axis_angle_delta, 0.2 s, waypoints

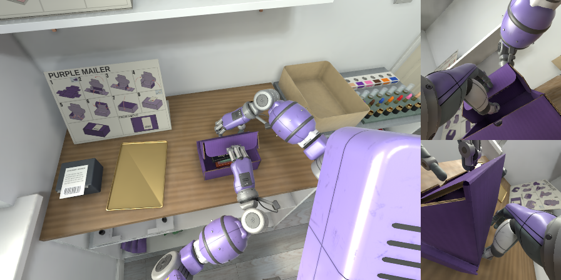R 679 -37 863, 17 -1 -98, 6 100 1, 63, tips 16 8 124, 22 85 125, 4 86 125, -12 86 122. L 537 -16 923, 86 1 -51, -51 0 -86, 40, tips 15 -20 124, 21 -78 124, 4 -73 125, -13 -72 121. Base. Camera 198 154 1548, 56 -13 -82, -22 -98 0

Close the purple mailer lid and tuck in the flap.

right position: -0.1 0.0 -0.1; rotation: 0.18 0.16 -0.97 0.8; gripper: 6.2; thumb: 0.1 0.1 0.0; index: 0.0 0.0 0.0; middle: 0.0 -0.1 0.0; ring: 0.0 0.0 0.0
left position: -0.2 -0.1 -0.8; rotation: -0.03 1.00 0.00 6.4; gripper: 3.8; thumb: 0.0 -0.1 0.0; index: 0.1 0.5 0.2; middle: 0.0 0.0 0.0; ring: 0.0 0.0 0.0
base: 0.0 0.0 0.0
